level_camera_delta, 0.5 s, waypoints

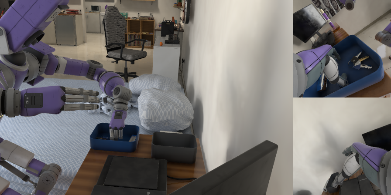R -175 239 598, 49 37 78, 87 -29 -41, 96, tips 15 -12 123, 21 106 124, 4 106 125, -13 107 122. L -124 583 949, 0 100 -9, 7 9 99, 33, tips 15 -14 110, 15 -81 112, 6 -44 74, -10 -40 66. Camera 590, 1 36 93, 100 -3 0

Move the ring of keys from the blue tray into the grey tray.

R501500500 L484473503501504501515t500510515i500492514m500500500r500500500
